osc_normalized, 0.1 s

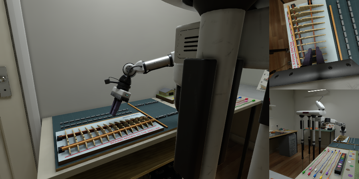R 623 99 111, -1 44 -90, 100 2 0, 13. Base. Camera -5 346 388, 84 -49 -24, -51 -86 0

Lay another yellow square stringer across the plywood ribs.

[0.162, -0.040, -0.001, -0.056, 0.000, -0.009, 0.08, 0.000, 0.000, 0.000]
